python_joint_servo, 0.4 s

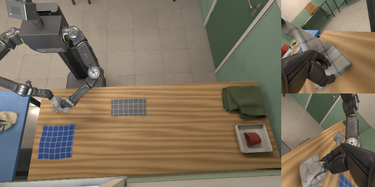R joints 93 39 -107 109 109 -42 -37, 430 -33 946, 0 0 -100, -9 100 0, 0, tips 13 39 103, 17 47 105, 3 47 104, -11 42 102, -23 45 92. L joints 68 31 -100 83 110 -48 -71, 455 52 792, 1 1 -100, 29 96 2, 25, tips 13 -23 103, 18 -61 105, 4 -61 105, -10 -58 102, -23 -60 92. Torso joints 740. Base. Camera 966 635 2217, -38 2 -92, 4 100 0
right.servo_j([1.617, 0.680, -1.874, 1.902, 1.895, -0.739, -0.643])
right.gripper.move(0.000)
right.move_thumb(0.013, 0.039, 0.103)
right.move_index(0.017, 0.047, 0.105)
right.move_middle(0.003, 0.047, 0.104)
right.move_ring(-0.011, 0.042, 0.102)
right.move_little(-0.023, 0.045, 0.092)
left.servo_j([1.191, 0.548, -1.749, 1.452, 1.917, -0.842, -1.233])
left.gripper.move(0.025)
left.move_thumb(0.013, -0.023, 0.103)
left.move_index(0.018, -0.061, 0.105)
left.move_middle(0.004, -0.061, 0.105)
left.move_ring(-0.010, -0.058, 0.102)
left.move_little(-0.023, -0.060, 0.092)
torso.move(0.740)
base.move(0.000, 0.000, 0.000)

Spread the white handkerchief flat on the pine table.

right.servo_j([1.617, 0.678, -1.873, 1.899, 1.897, -0.741, -0.645])
right.move_thumb(0.015, 0.050, 0.097)
right.move_index(0.017, 0.039, 0.102)
right.move_middle(0.004, 0.044, 0.103)
left.servo_j([1.190, 0.550, -1.755, 1.446, 1.907, -0.841, -1.232])
left.gripper.move(0.023)
left.move_thumb(0.013, -0.029, 0.103)
left.move_index(0.017, -0.057, 0.104)
left.move_middle(0.003, -0.059, 0.105)
left.move_ring(-0.010, -0.056, 0.102)
left.move_little(-0.023, -0.058, 0.092)
